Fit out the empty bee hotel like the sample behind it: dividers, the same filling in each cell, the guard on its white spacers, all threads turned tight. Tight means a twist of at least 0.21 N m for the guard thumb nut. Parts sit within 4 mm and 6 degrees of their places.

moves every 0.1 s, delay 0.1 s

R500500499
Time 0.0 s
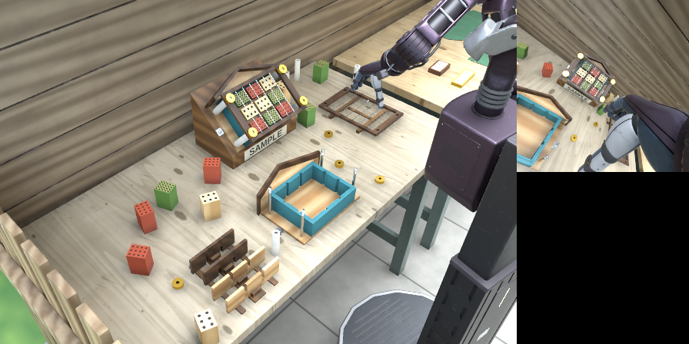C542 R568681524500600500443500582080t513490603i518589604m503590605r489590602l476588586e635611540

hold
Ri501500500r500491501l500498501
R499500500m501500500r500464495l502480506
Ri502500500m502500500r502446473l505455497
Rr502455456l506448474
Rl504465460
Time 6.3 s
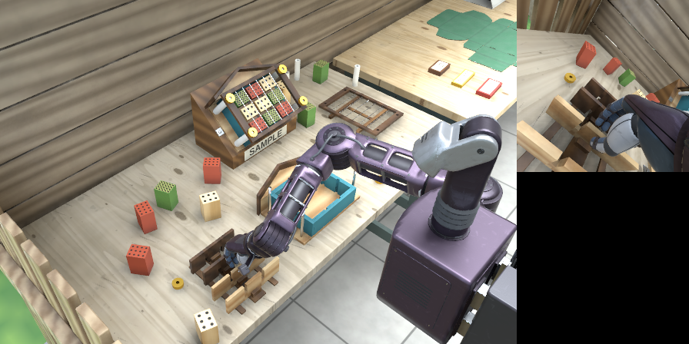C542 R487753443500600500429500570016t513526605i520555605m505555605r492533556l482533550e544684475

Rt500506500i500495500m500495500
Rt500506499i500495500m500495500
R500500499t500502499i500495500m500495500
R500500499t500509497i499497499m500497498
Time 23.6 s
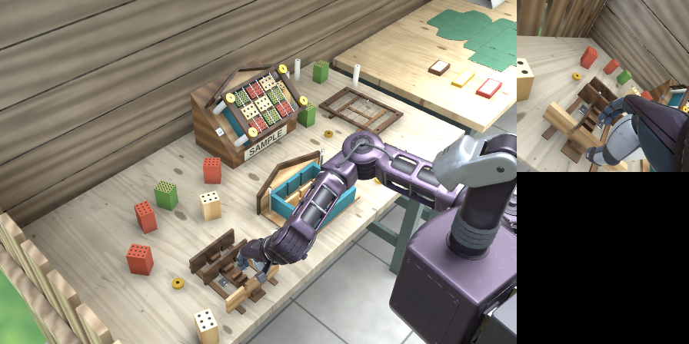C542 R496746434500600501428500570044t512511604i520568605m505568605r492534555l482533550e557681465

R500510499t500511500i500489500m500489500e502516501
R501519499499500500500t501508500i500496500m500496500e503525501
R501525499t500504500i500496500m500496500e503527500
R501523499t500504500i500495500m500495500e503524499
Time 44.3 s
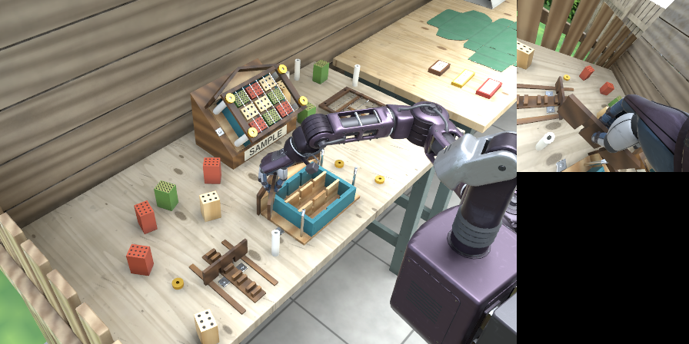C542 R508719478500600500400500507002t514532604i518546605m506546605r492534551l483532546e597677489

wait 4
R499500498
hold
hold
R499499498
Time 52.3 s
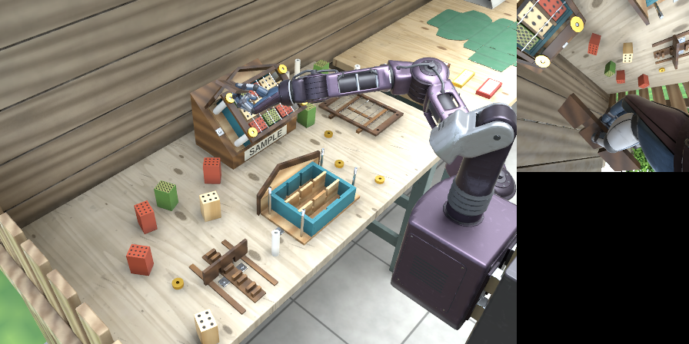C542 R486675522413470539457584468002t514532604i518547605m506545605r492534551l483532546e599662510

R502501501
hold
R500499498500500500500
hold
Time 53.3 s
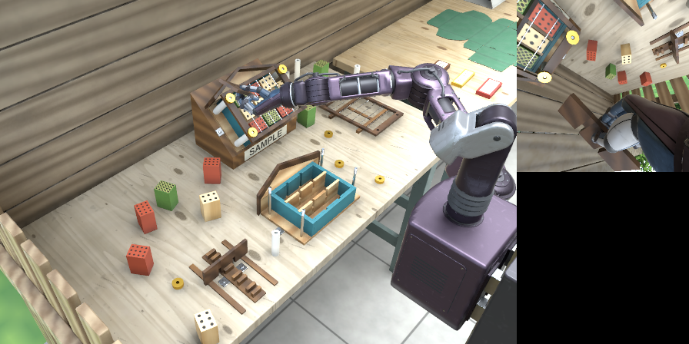C542 R489680527417477551455582464002t514532604i518547605m506545605r492534551l483532546e600665511

R523542509482524479500
R526544504475527475500
R527543498469529474500
R527539492465529476500
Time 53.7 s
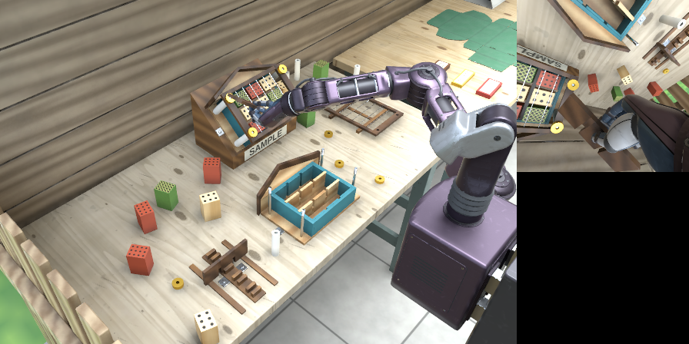C542 R498697532435512575466583456002t514532604i518547605m506545605r492534551l483532546e598664510

R528535487461530479500
R529533482456531482500e487508498
R531532476452531486500e496514502
R535530468448532491500e513520507
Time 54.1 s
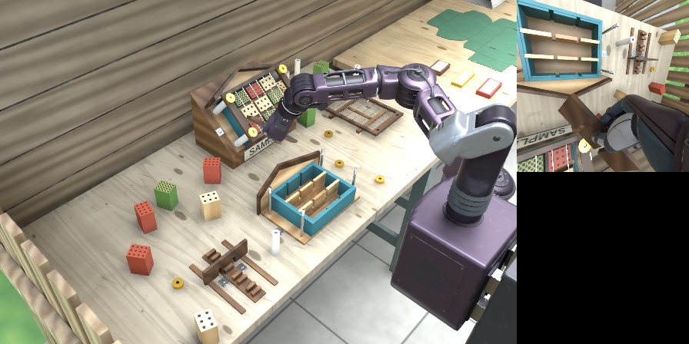C542 R510714528477566572465563431002t514532604i518547605m506545605r492534551l483532546e592664508

R539526461450530497500e534524511
R537518460458524501500e542523511
R531509464470517503500
R522502471480511502500
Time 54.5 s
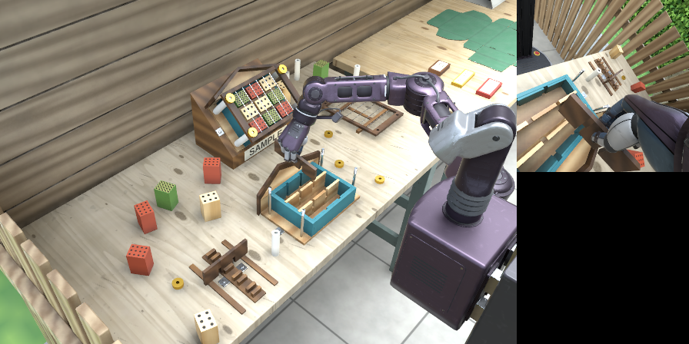C542 R526725513501598520439517423002t514532604i518547605m506545605r492534551l483532546e602672512

R513499480488506502500
R506499488494503501500
R503499495
R501499498499500500500
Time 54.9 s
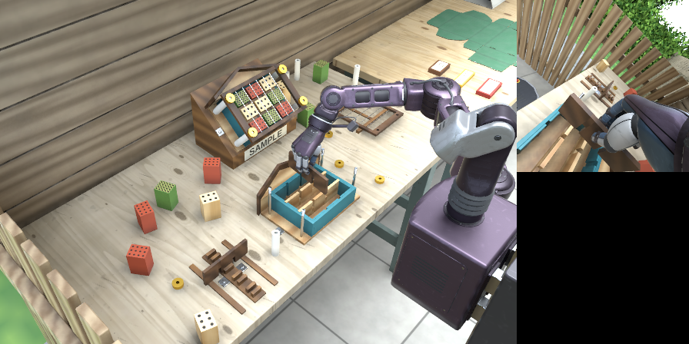C542 R532726504500600501430501428002t514532604i518547605m506545605r492534551l483532546e611676513

hold
hold
R499512499
R499524499
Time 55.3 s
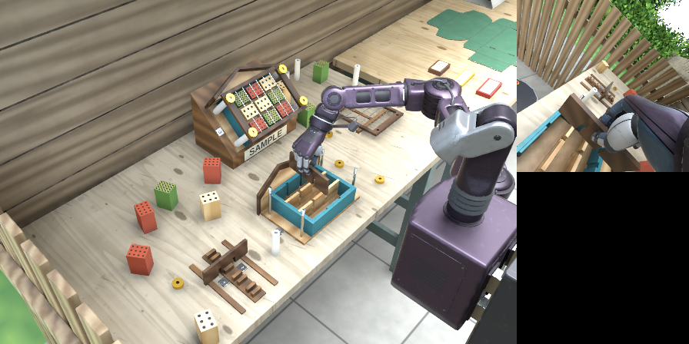C542 R532726503500600500430500428002t514532604i518547605m506545605r492534551l483532546e611676513

R499529499
R500524499e498508500
R500514499
R500505498
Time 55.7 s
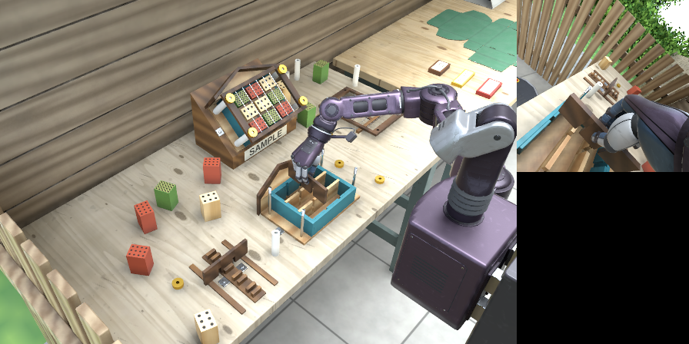C542 R532736504500600499431500428002t514532604i518547605m506545605r492534551l483532546e610680513

hold
R500500498501500500500
hold
R500499499
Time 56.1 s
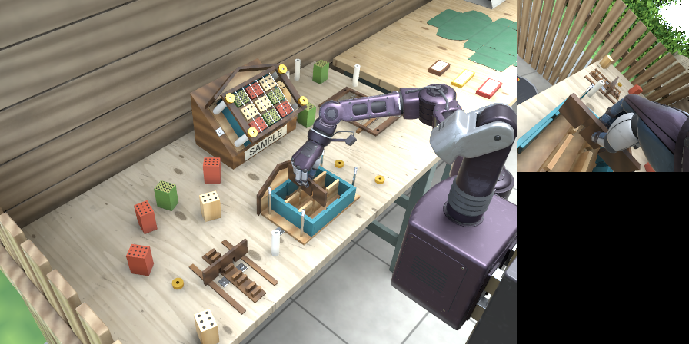C542 R532737503500600500430500428002t514532604i518547605m506545605r492534551l483532546e610681513

R501500499502497502500
R502504498504490504500
R502507497504489505500
R500509498503493503500
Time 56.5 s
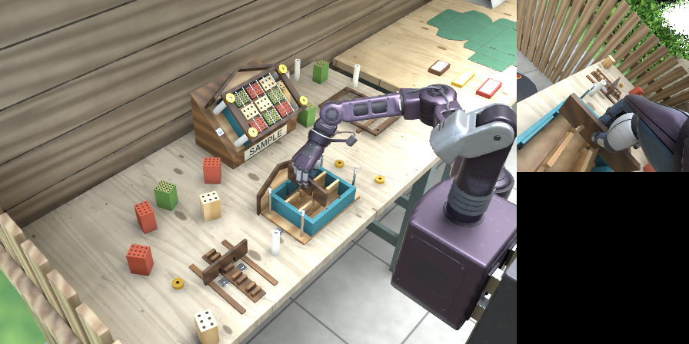C542 R532738503497600503435500424002t514532604i518547605m506545605r492534551l483532546e611681513

R500508498
R501505497
R501503498498500498500
R500504500496500496500
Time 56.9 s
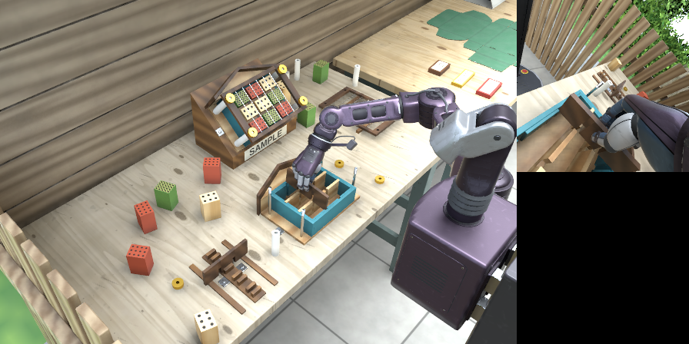C542 R532741503495600505439501420002t514532604i518547605m506545605r492534551l483532546e610683513

R498505501495500495500
R498507500
R498506500
R499505501
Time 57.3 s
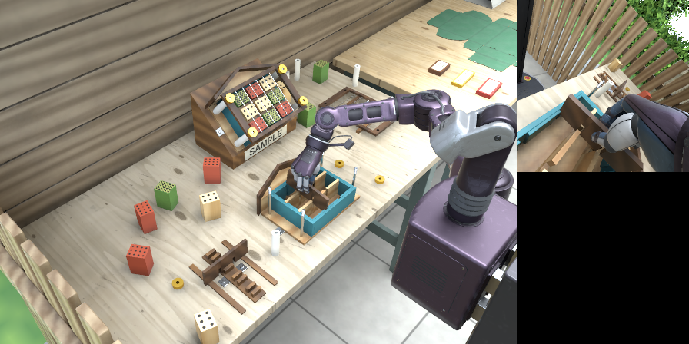C542 R532743503500600499439499420001t515532604i518547605m506545605r492534551l483532546e607685513

R499504501
hold
hold
R499497501
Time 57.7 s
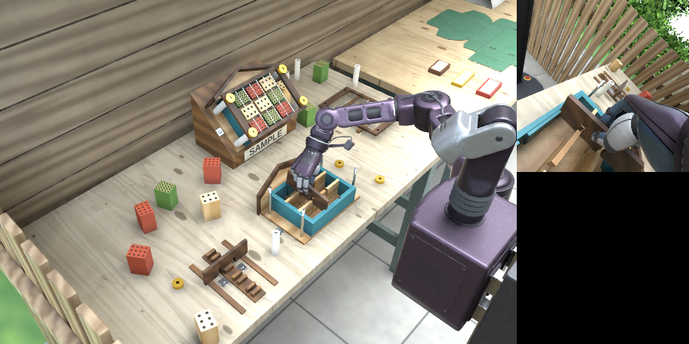C542 R532743503499600500440499420001t515532604i518547605m506545605r492534551l483532546e607685513

R499490501
R499485501
R500482499
R500482498
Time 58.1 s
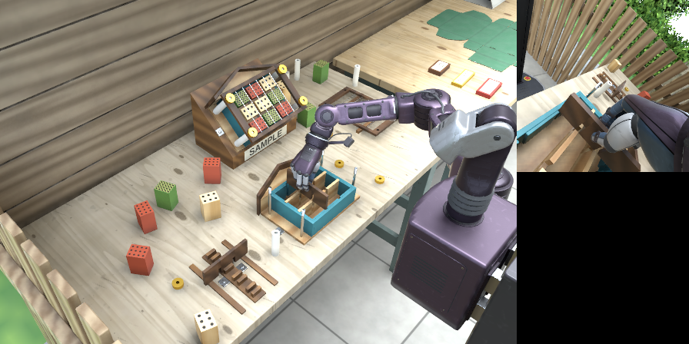C542 R532741503500600500439500420002t515532604i518547605m506545605r492534551l483532546e608684513

R500484498
R500490498
hold
R500499499e501496500
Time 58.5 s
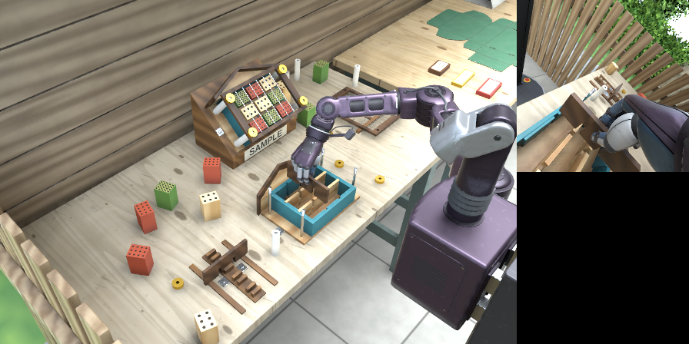C542 R532735503500600500439500420002t515532604i518547605m506545605r492534551l483532546e608681513

R500499499
hold
hold
R500503498501499501500
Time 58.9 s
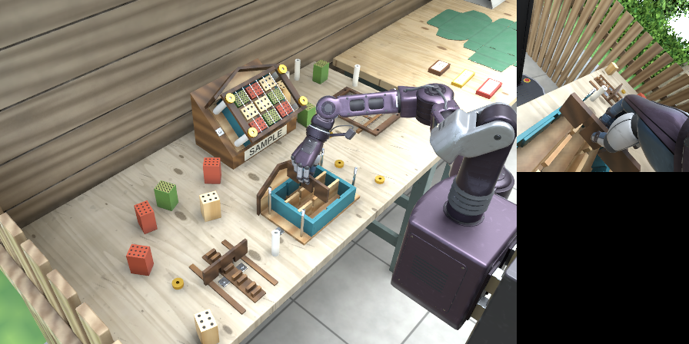C542 R532734503500600500439500421002t515532604i518547605m506545605r492534551l483532546e608680513

R500508498502498503500
R500511498502498504500
R500511498502498503500
R500510498501498502500
